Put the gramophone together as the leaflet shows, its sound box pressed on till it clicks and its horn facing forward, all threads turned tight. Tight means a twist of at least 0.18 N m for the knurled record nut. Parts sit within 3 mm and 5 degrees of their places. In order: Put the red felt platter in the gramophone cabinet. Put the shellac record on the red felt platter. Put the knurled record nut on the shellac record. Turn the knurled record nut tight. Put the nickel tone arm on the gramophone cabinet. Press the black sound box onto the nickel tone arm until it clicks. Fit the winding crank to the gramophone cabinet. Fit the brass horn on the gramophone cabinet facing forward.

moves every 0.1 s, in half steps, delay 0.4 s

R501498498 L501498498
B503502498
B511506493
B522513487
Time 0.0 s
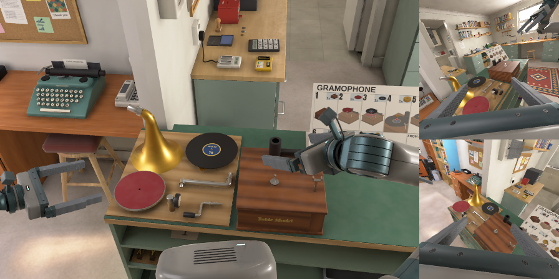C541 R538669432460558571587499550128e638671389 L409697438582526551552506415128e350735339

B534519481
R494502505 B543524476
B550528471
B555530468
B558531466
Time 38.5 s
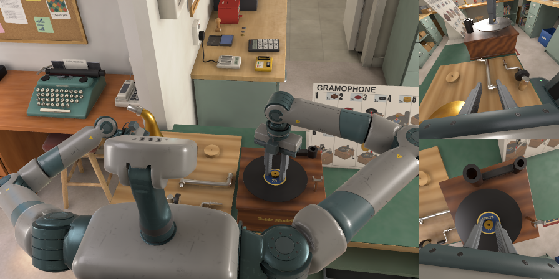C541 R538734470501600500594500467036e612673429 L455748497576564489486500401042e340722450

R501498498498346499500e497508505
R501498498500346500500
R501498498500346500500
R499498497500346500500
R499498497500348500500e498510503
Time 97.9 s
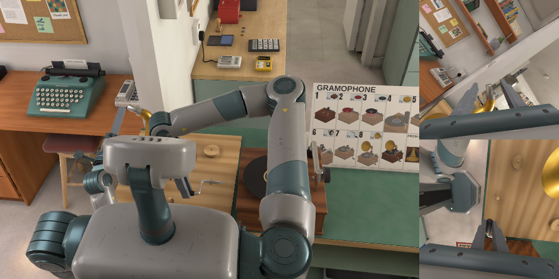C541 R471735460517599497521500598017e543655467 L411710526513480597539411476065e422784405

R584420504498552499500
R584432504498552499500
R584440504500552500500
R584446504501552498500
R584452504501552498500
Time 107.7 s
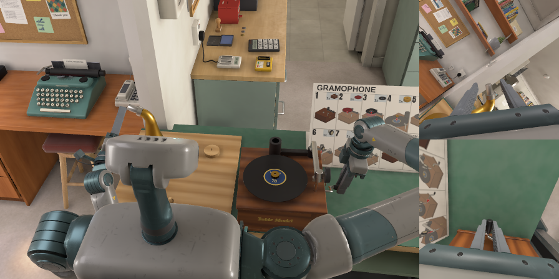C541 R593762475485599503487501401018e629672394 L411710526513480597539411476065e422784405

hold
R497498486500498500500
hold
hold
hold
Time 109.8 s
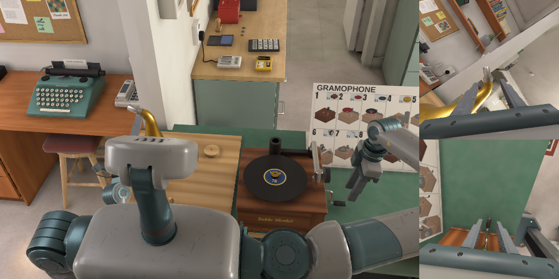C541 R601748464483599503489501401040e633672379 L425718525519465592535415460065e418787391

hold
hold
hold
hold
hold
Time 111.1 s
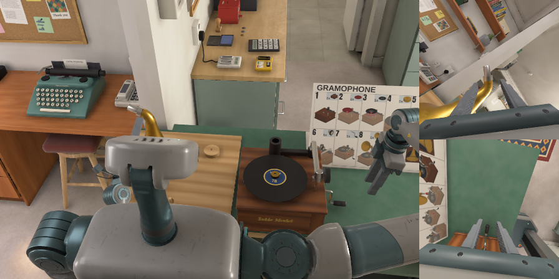C541 R610743463483599502489500401040e633672377 L425719525520465591535415460065e417787391

L503486531499498497500
L504484539e522490546
L507482546
L506482548
L505482542
L503484534500498500500
L502488521
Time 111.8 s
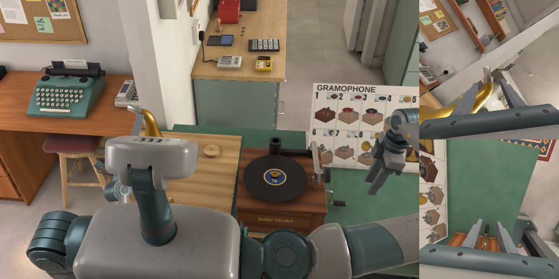C541 R610743463483599502489500401040e633672377 L426717530519465592535415460065e420786398

hold
L498496503
hold
hold
L498498499500500500460
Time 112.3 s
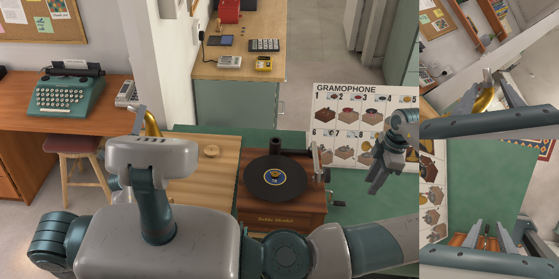C541 R610743463483599502489500401040e633672377 L427714537518465592535415460065e422784405

L498498499500500500460
L498498499500500500460
L498498496500500500490
L497498498500500500490
L497498498498500499490
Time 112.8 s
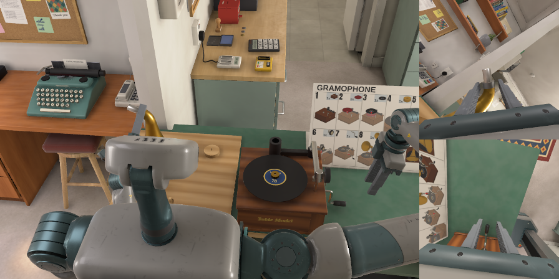C541 R610743463483599502489500401040e633672377 L427714538518465592535415461034e423784405

hold
hold
hold
hold
hold
hold
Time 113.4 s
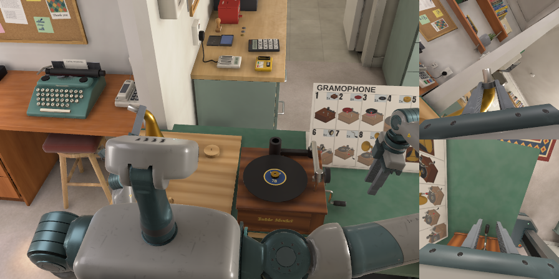C541 R610743463483599502489500401040e633672377 L427714538518465592536415461034e422784405

L497474498
L502448497499502497500
L518418491497510491500e535480548
L538406487495518482500e520478555
L556416482492526473500e511480551
L567434480490532469500e506484541
L572452479487534467500e506488531
L576462477487536467500e499490526
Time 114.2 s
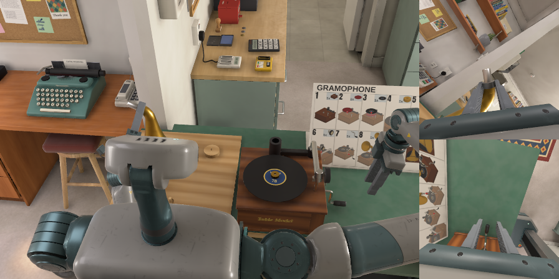C541 R610743463483599502489500401040e633672377 L429707537520466592533414461034e427782411

L576466477485536465500e499490526
L577470476484538467500e506490523
L577474476481538468500e511488522
L577476476480536469500e506488523
L577478476478536468500e513486523
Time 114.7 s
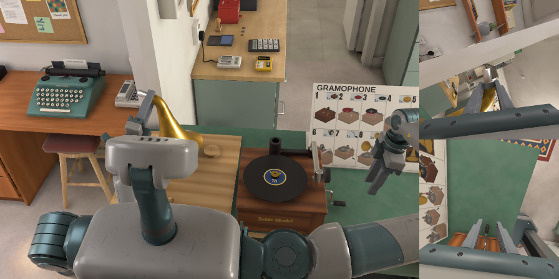C541 R610743463483599502489500401040e633672377 L442695534532468589505407465034e428779417

L579482474477536470500e506488523
L580484475476536471500e506488523
L580486475475536473500e511486522
L581488473473536472500e505488525
L581490473470534472500e509486523
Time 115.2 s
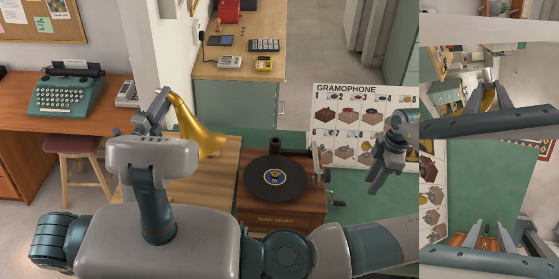C541 R610743463483599502489500401040e633672377 L458691530547471583477405480034e430777421

L581492473469534474500e521484519
L581494473468534476500e520484521
L581498471467534477500e514484522
L582500472466534479500e517484521
L582500472463534480500e507484525
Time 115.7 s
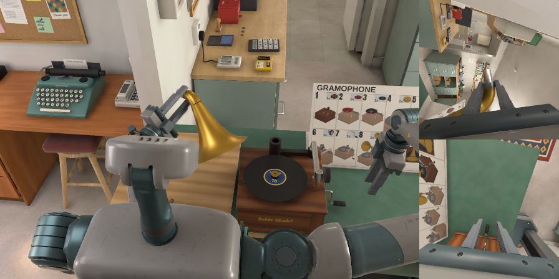C541 R610743463483599502489500401040e633672377 L475689525561475575457410504034e432775425

L582504472462532481500e513482523
L584506470461532483500e513484523
L584508470461530483500e507484525
L584510470460530484500e505482528
L584514470457530488500e498482530
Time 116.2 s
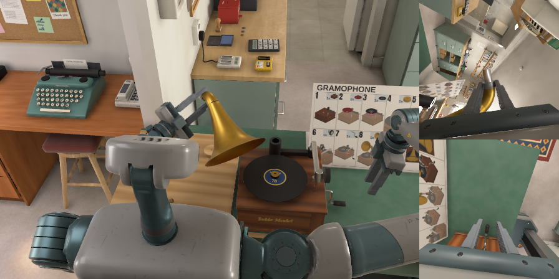C541 R610743463483599502489500401040e633672377 L491689520574481565449421535034e434772429

L584516470456530489500e500480532
L584520470455528491500e496478534
L585524468454526493500e512478525
L585526468454526493500e526478518
L585530468453524494500e522478520
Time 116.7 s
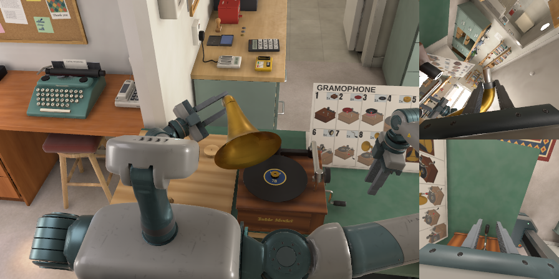C541 R610743463483599502489500401040e633672377 L508692515584488552452440564034e435769434

L585534468453524497500e522478520
L585538468451522500500e530478516
L585542468451520500500e528478516
L582548469453518502500e518480517
L571554474457516502500
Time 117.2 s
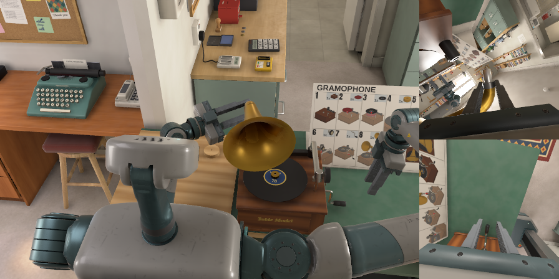C541 R610743463483599502489500401040e633672377 L526697509592498539463466586034e438765438

L550556481469512503500
L527550489482508502500
L511536495
hold
L496510502
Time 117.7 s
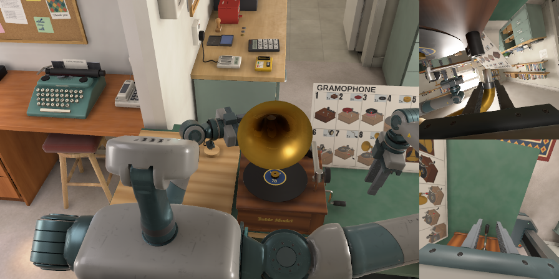C541 R610742463483599502489500401040e633672377 L542706504596509526475494597034e442762440

L493504503496500499500
hold
hold
L492504509497498501500
L488506514499498502500
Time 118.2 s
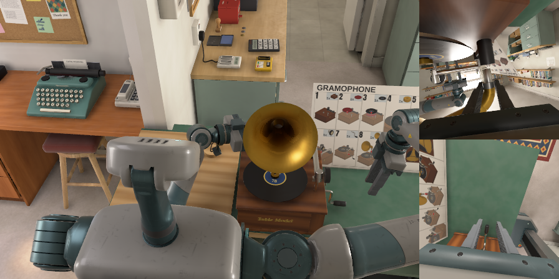C541 R610743463483599502489500401040e633672377 L545712502597510522478498597034e442763438

L487504513
hold
L496496499
hold
hold
hold
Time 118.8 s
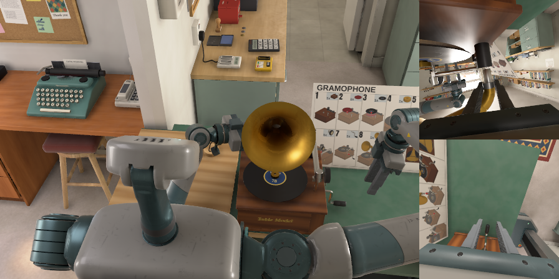C541 R610743463483599502489500401040e633672377 L544713505597511523477499597034e441763439

L497496498
hold
hold
L497494498
hold
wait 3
